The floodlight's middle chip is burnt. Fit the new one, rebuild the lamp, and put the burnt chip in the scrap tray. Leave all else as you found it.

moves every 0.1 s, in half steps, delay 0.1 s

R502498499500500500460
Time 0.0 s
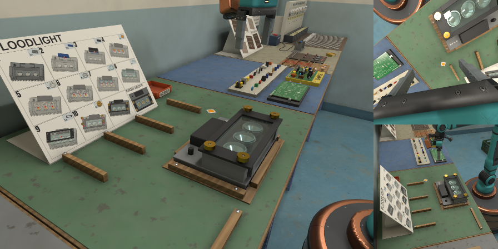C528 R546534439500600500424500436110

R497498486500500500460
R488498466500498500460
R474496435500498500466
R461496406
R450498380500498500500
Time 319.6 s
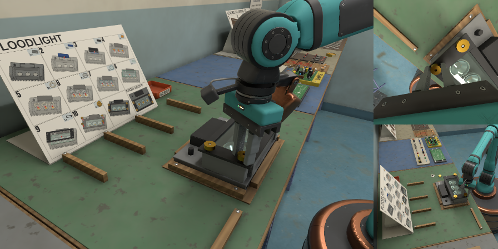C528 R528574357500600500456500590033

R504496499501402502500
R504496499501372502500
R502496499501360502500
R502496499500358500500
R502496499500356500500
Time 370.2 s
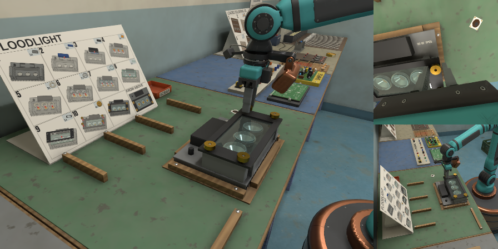C528 R544573418500600500549500587025

R502498499500556500500
R502498499500596500500
R502498499500628500500
R502498499500640500500
R502498499500644500500
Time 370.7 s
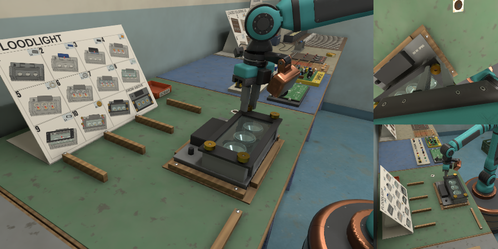C528 R544573418500600500588500548024

R502498499500644500500
R502498499500644500500
R502498499500644500500
R502498499500644500500
R502498499500644500500
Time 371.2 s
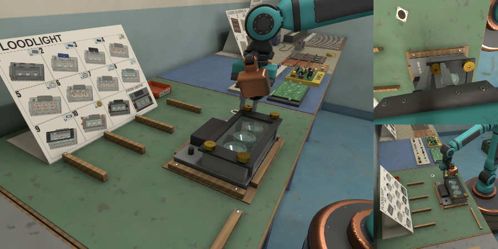C528 R544574418500600500586500449024

R502498499500644500500
R502498499498644501500
R502498499498646501500
R502498499498646501500
R502498499500644500500
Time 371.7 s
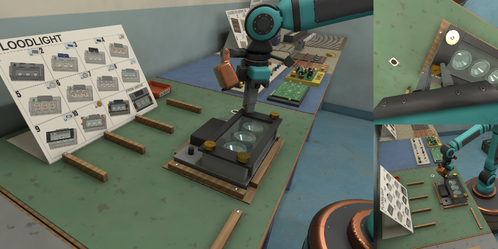C528 R544574418500600500498500400024

R502498499500644500500
R502498499500644500500
R502498499500644500500
R502498499500644500500
R502498499500644500500
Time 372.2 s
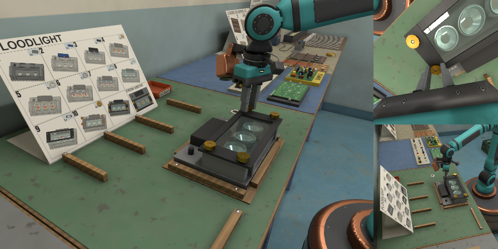C528 R544574418500600500413500451024

R502498499500646500500
R502498499500646500500
R502498499500644500500
R502498499500644500500
R502498499500644500500
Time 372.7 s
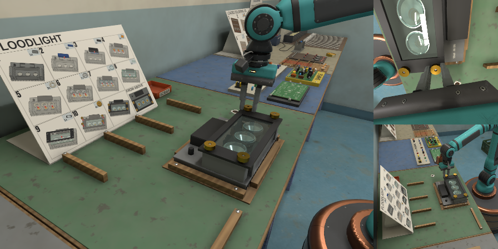C528 R544574418500600500414500551024

R502498499500644500500
R502498499500644500500
R502498499500612500500
R502498499500566500500
hold
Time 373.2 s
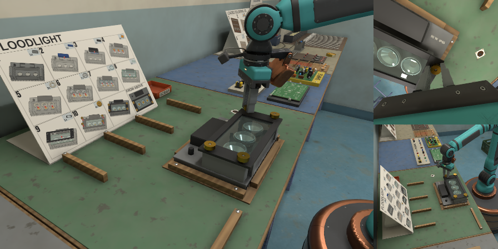C528 R544574418500600500492500600024

R502498499500508500500
hold
hold
R502498499500494500510
R502498499500482500508
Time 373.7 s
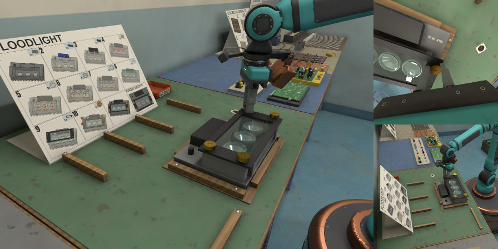C528 R544574418500600500498500600024

R502498499500444500500
R504498501500402500500
R504498501500372500500
R504498499500360500500
R502496499501358502500
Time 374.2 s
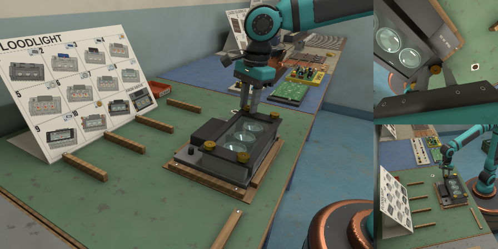C528 R544574418500600500445500584032

R502496499501356502500
R502496499501356502500
R502498499500356500500
R502498499500356500500
R503498501500356500500
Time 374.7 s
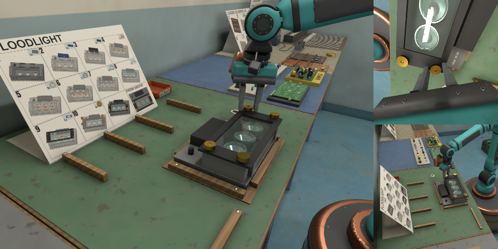C528 R544574418500600500400500495032

R504498501500356500500
R504498501500356500500
R502498499500356500500
R502496499498354501500
R502496499498354501500
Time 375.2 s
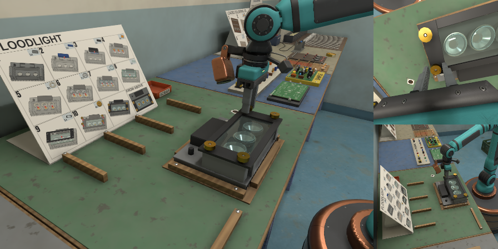C528 R544574418501600500463500407032

R503496501498356501500
R502498499501356502500
R502498499501356502500
R504498499500356500500
R503498501500356500500
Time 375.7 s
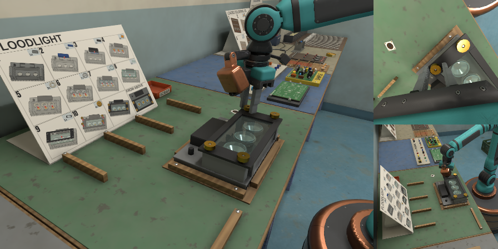C528 R544574418500600500554500416032

R503498501500356500500
R502498499500356500500
R502496499500356500500
R502496499500356500500
R502496499500356500500
